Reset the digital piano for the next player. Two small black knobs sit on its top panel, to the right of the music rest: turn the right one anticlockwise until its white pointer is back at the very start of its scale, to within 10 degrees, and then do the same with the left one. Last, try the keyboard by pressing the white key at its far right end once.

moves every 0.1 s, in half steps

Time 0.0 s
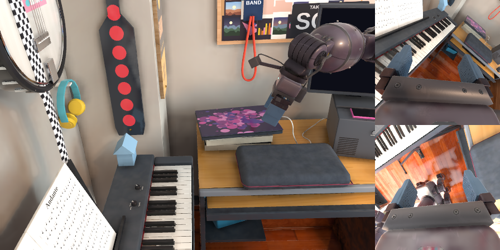C529 R550603445459591499527513595094e639575495 L510630322460523589585474546094e607656272

hold
R500502500
R500506500 L500498500
R500512500e500512500 Le494512498
R500518500e498520500 L500498500e490520499
R498524500e498528500 Le486526499
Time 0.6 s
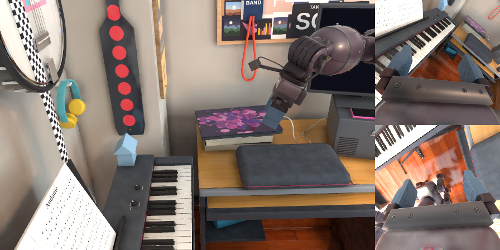C529 R550606445460591499527513595094e639577495 L511630322460523588585474546094e606658272

R498526500e498532498 Le484526497
R500532500e498538498 L500496500e482530497
R500536500500500498500e498542498 Le478534497
R500540504e504520500 Le474538496
R498536502500500502500e508450504 Le470542496
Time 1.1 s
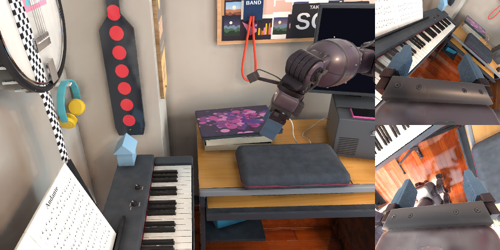C529 R550615445460592499527512595094e639585494 L510629322460523588585474546094e601666271

R498550498500500498500e498436502 L500496500e468542496
R496566494500500492500e480476501 L500496500e466542496
R490576501499500488500e472524500 Le464542496
R490576503501500488500e470536500 Le462542496
R492576500501500488500e470538500 Le460542496
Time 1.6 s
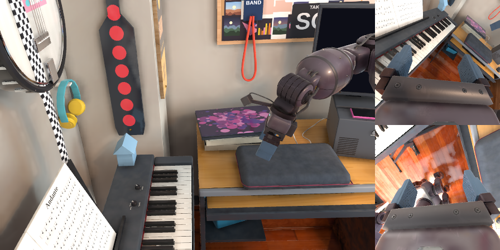C529 R548631445466594499528510595094e635582495 L510629322459523588585474546094e593677270

R494574498499500486500e470538500 Le458542497
R494572500499500486500e470538500 Le454542497
R494568502499500488500e474538500 Le452540497
R496562500499500488500e474534500 L500500500e456536499
R498554500499500490500e476528499 Le462530504
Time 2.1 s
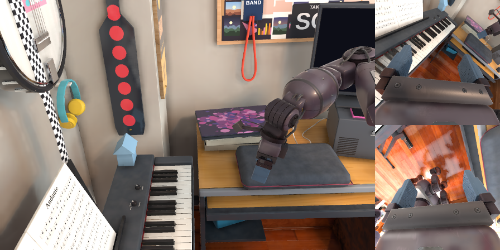C529 R547650445478597499529507595094e628591495 L510629322459523588585474546094e581687269

R498546500502500492500e478522501 L500502502e469526524
R500538500500500492500e482518501 Le476524541
R500528500500500494500e486512501 Le485518543
R500518500500500496500e492506500 L498502500e490510529
L500502500e497504514
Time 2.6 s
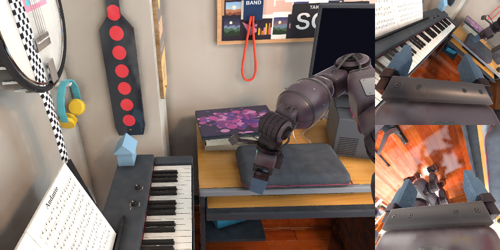C529 R546658445483599499529506595094e624595495 L510629322459523588585474546094e575692277

hold
hold
R483508517501500510460
R462512536501502520460
R435518556502504530460
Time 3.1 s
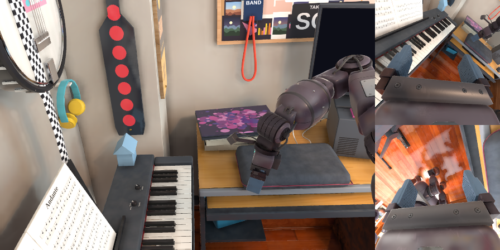C529 R543660448477597500530507595086e625597495 L510629322459523588585474546094e575693277

R416518563502506534460e498520502
R402518564502506534463e472512504
R395514558504504530500e450502507
R389510551503502524500e428488508
R390508543501502518500e416472507
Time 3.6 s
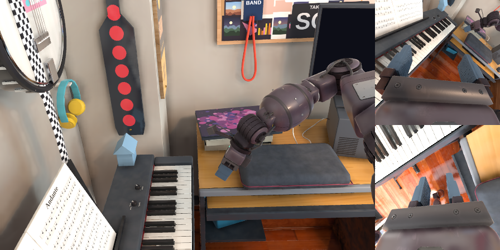C529 R518663463452588503531514594034e616599496 L511629322459523588585474546094e575692277

R410506531501502512500e418466501
R431502522
R443502515502500504500
R443502513
R453502513
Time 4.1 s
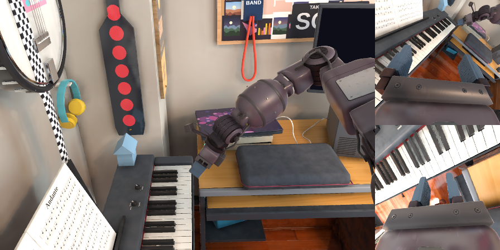C529 R499665469447585504530515594034e597588495 L510629322459523588585474546094e575693277

R463500510
R468502508500502500500
R468502506
R466502504502500498500
R468502504
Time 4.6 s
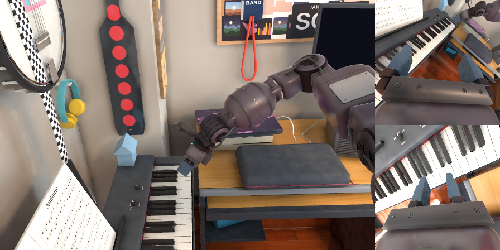C529 R490664471448585505531514594034e592597495 L510630322459523588585474546094e575693277

R466502506
R446504509502500494500e468584494
R423504513501500490500e441622481
R407512512501500482500e414632463
R400512510503498476500e387614445
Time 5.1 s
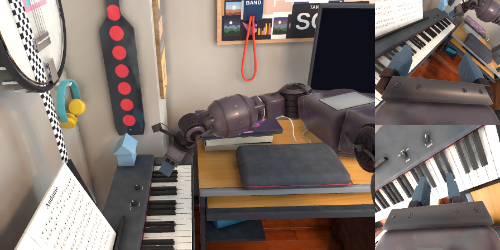C529 R476665473453588505531512594034e580620491 L510630322459523588585474546094e575693277

R404512506502496470500e374584431
R416520505500496464500e372544429
R430522504500494462500e378506433
R448520505500494462500e390484436
R462518506498496464500e404480438
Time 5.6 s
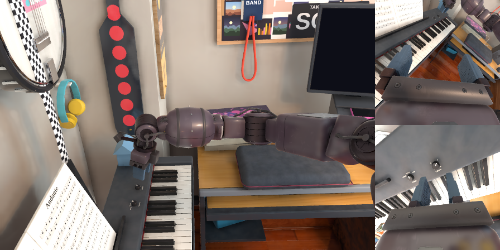C529 R454670474484599502528503596034e548630474 L510629322459523588585474546094e575693277

R478516507498496470500
R490516505499496478500
hold
hold
hold
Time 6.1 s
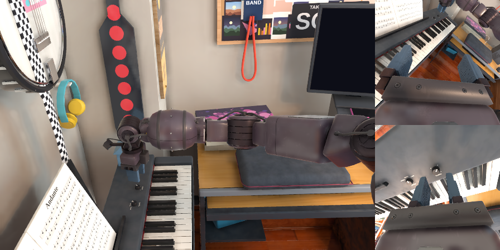C529 R451672475500600500526500597034e537628465 L510629322459523588585474546094e575693277

hold
hold
R500512498500514500500
R500526494500526500500
R500536494500534500500
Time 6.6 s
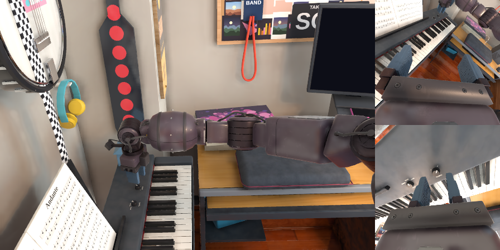C529 R451675474500600500535500594034e537629465 L510629322459523588585474546094e575693277

R500534496500538500500
R502530498500538500500
R502528498500536500500
R500524500500530500500
R500516500500522500500
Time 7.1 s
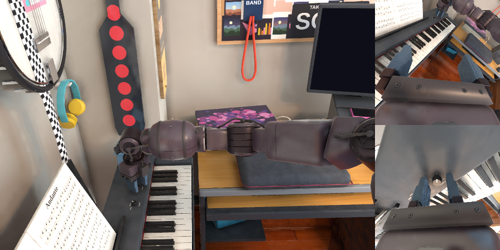C529 R451683474500600500562500578034e537633463 L510630322459523588585474546094e575693277

hold
R500502500
hold
R500500500500500500481
hold
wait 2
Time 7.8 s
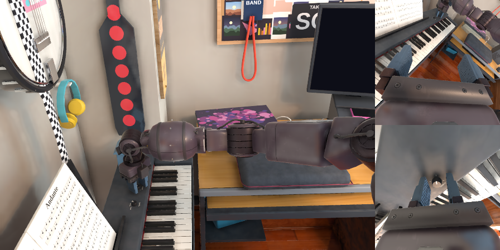C529 R451683474500600500566500575034e537633463 L510630322459523588585474546094e575693277

hold
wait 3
R500500502500500500495
hold
hold
R500500502500470500500
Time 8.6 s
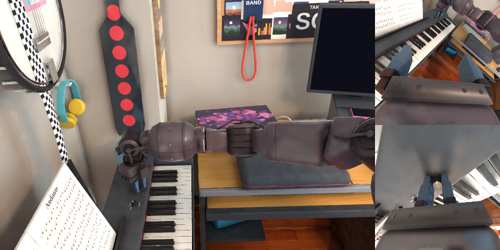C529 R451684473500600500565500576019e537633462 L510630322459523588585474546094e575693277

R500500502500438500500
R500500500500410500500
R500500500500398500500
R500500500500392498500
R500500500502390498500
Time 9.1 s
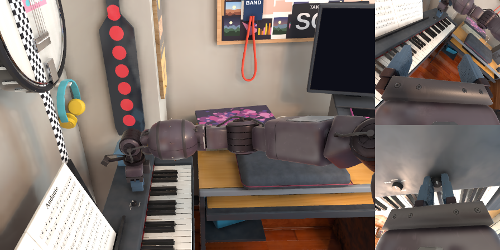C529 R451684474500600500486500599019e537631464 L510630322459523588585474546094e575693277

R500500498500390498500e500498502
R500500498500390500500
R500500498500390498500
R500500496500388498500
R502500496500390498500
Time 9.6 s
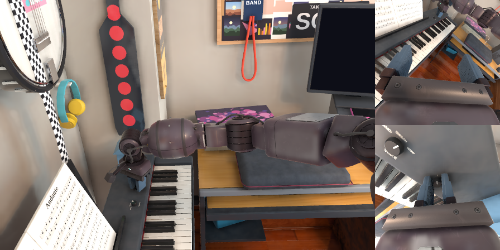C529 R450684474500600501410500543019e537629464 L510630322459523588585474546094e575693277

R502500496500390498500
R502500496500390498500
R504500496500388496500
R504500496500390496500e500500498
R504500496500394496500
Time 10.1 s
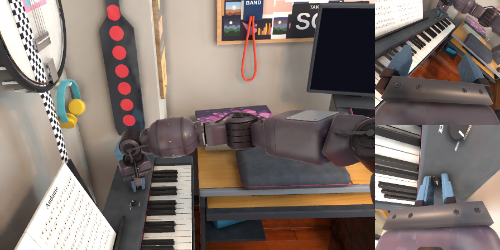C529 R450683474499600501414500449019e537627465 L510630322459523588585474546094e575693277

R506500496498412496500
R506500496500434496500
R506500498500464496500
hold
hold
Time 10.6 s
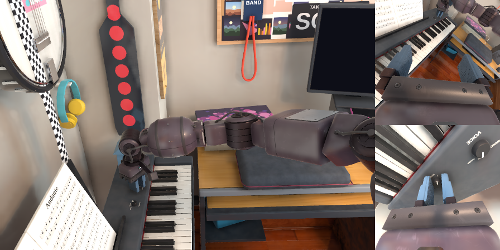C529 R450683474500600500440500420019e536627465 L510630322459523588585474546094e575693277

hold
R500498500500500500500
hold
hold
hold
R500498500500500500515
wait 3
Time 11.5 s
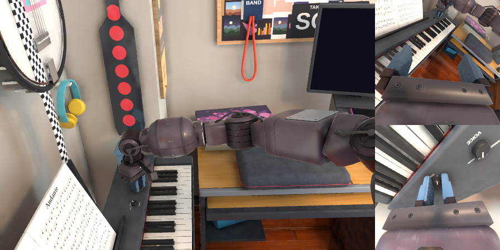C529 R450683474500600500440500420024e536627465 L510629322459523588585474546094e575693277

hold
hold
hold
R502502500
hold
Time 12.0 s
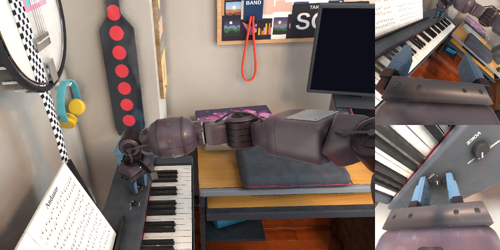C529 R450683474500600500440500420034e536627465 L510630322459523588585474546094e575693277

hold
hold
R502496498500530500500
R504490498498560500500
R502486500498586500500
R500484500500602500500
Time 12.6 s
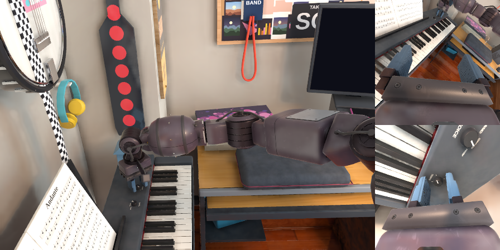C529 R451682474500600500421500439034e537626466 L510630322459523588585474546094e575693277

R500484498500610500500
R500484500500610502500
R500486502500610502500
R500490500500612502500
R500494498500612500500e500510496
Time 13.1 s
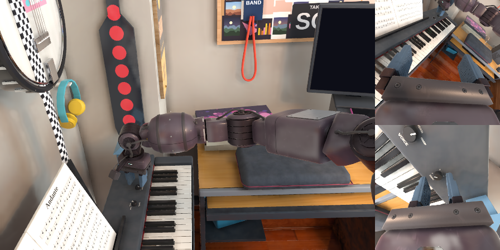C529 R451678474500600500409500541034e537626466 L510630322459523588585474546094e575693277

R500498496498610500500
R499500488500608502500
R499500480500606502500
R500500468500604502500e502522492
R500500460500604502500e501526490
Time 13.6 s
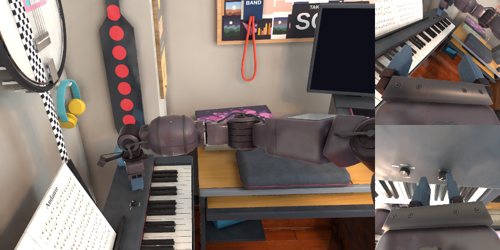C529 R451677470500600500481500598034e537629465 L510629322459523588585474546094e575693277

R499502454500602500500
R499502454498602500500
R499508452498602502500
R499516456500604502500
R500524460500606500500
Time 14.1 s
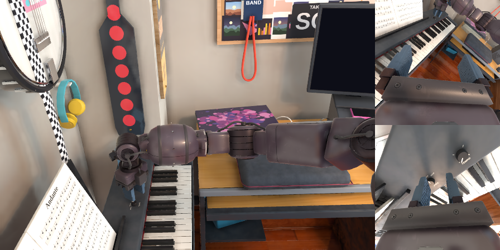C529 R451679458500600500566500575034e538635462 L510629322459523588585474546094e575693277

R498526470498608500500e497534478
R499520482500598500500e499530480
R500512492500572500500
R500504498500542500481
R502502500500518500500
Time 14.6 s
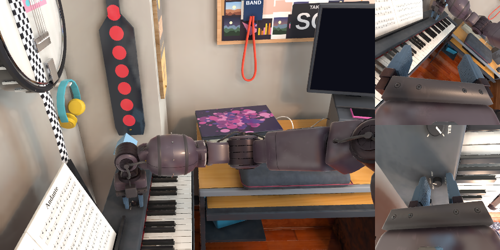C529 R450683454500600500599500512034e537641458 L510629322459523588585474546094e575693277

hold
R500500500
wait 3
R500500502500500500495
hold
hold
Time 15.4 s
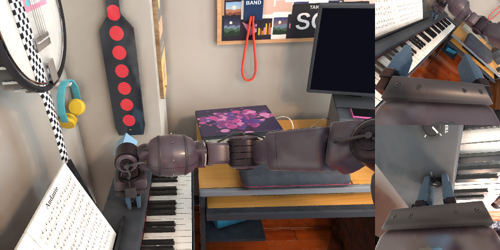C529 R450684453500600500599500510019e537641458 L510629322459523588585474546094e575693277

R500500502500472500500
R500500502500442500500
R500500502500418500500
R500500502502406500500
R500500500502400500500
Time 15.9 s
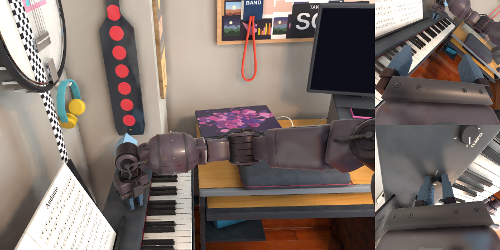C529 R451684454500600500576500565019e537639460 L510630322459523588585474546094e575693277

R500500500500398500500
R498500500500398498500e498490504
R498500500500402500500
R498500498500420500500
R498500498500442500500
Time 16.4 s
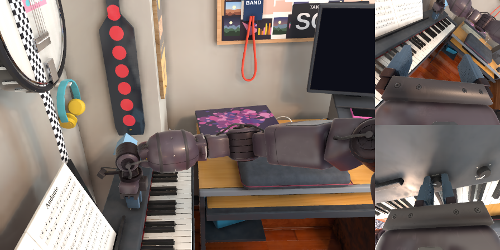C529 R451684454501600500505500600019e537636462 L510629322459523588585474546094e575693277

R498500498500468500500
hold
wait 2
R498500498500500500515
hold
hold
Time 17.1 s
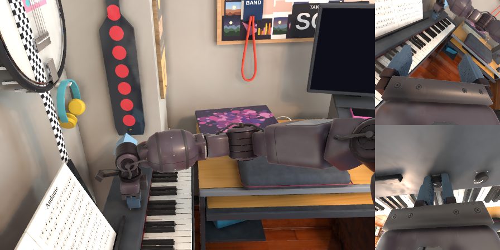C529 R451683454501600500496500600020e537635462 L510630322459523588585474546094e575693277

hold
hold
hold
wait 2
R504478506500500508500
R509458519503500516500
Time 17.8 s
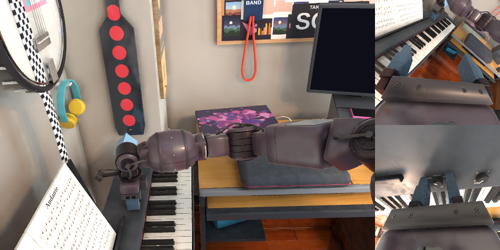C529 R451682454499600500496500600034e538635463 L510630322459523588585474546094e575693277

R525446549505500524500
R540454574506500530466e586484573
R552466593506502532500e603484576
R556480597504502528500
R558494599504500526500
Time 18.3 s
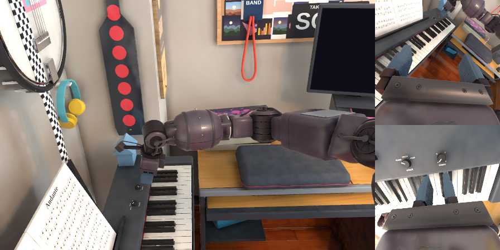C529 R461672473474597505498494600016e559630480 L511629322459523588585474546094e575692277

R556504599503500524500
R558510601505500522500
R556514601505502520500
R554524599503502518500
R550532595503500514500
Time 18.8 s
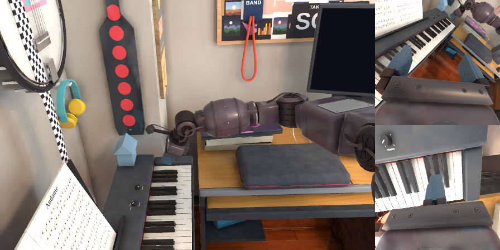C529 R475675498456590509500490600000e582624491 L510629322459523588585474546094e575692277

R541536578503500510500
R527532556
R514520531500502502500e512516499
hold
R500502500
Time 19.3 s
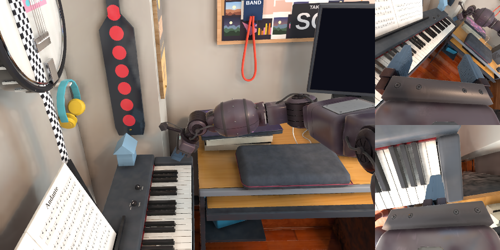C529 R481681511452587510501490599000e588626492 L510630322459523588585474546094e575693277

hold
R500502500
R494516500
R490528499502498502500
R494532498
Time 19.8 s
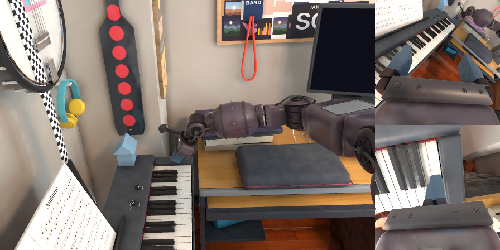C529 R480684511452587510501489599000e587628491 L510630322459523588585474546094e575693277

R498528500
R500524500
R500524500
R500518500
R500514500
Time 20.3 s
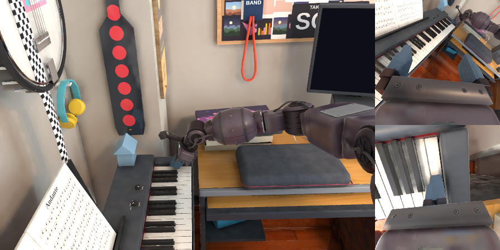C529 R480690511451587510501489599000e586632490 L510630322459523588585474546094e575693277

R500508500
hold
hold
R502488500498502500500
R504468498
R508440494502506498500
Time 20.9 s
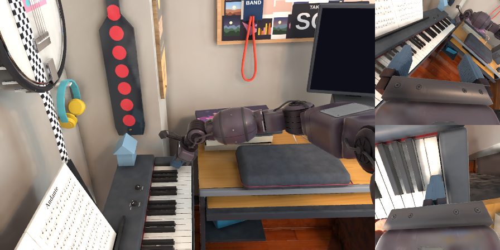C529 R480688511451587510502490599000e587631490 L510630322459523588585474546094e575693277

R515422491506508498540
R525414486510510497540
R537420480514512495540
R543426475518512493540
R548434473521512491540
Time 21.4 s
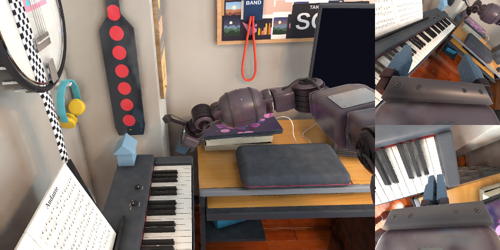C529 R487668507456587524510479597010e593611495 L510630322459523588585474546094e575693277

R545450475520510493540e520430505
R537464478518508495540
R521482489510506497540
R506494498504502498540
hold
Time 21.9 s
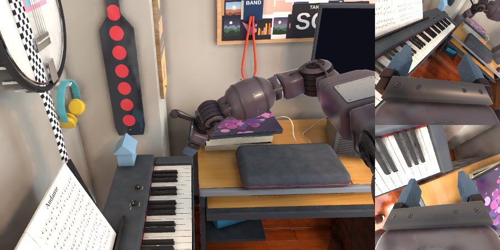C529 R495660502461584537516466593082e597600496 L510630322459523588585474546094e575693277

R500500500
hold
hold
hold
hold
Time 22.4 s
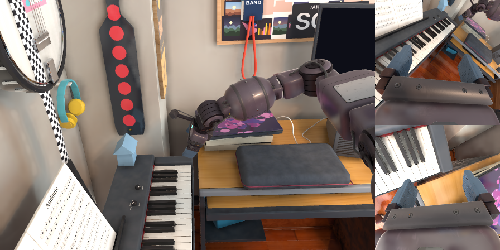C529 R495660502461584537515466593094e597599496 L510630322459523588585474546094e575693277

hold
hold
hold
hold
hold
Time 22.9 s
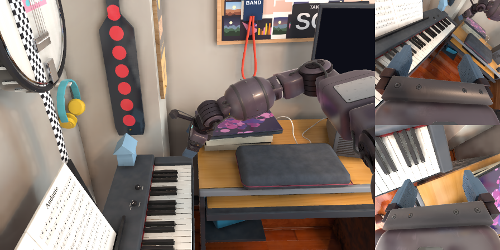C529 R495660502461584537515466593094e597600496 L510630322459523588585474546094e575693277

done
